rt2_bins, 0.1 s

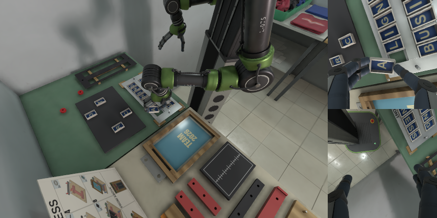R 80 -221 1013, 22 0 -98, 98 0 22, 126, tips 0 -75 146, 12 74 147, -12 74 147. L 243 147 923, 26 -12 -96, -96 -7 -26, 49, tips 0 32 145, 12 -34 147, -12 -34 146. Base. Camera 300 590 1534, -14 -57 -81, -98 18 4

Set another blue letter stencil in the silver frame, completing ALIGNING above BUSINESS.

0 128 128 128 128 128 128 0 128 128 128 128 128 128 128 128 128 124 126 127 126 135 145 186 128 128 128 128 128 128 128 128 128 128 128 128
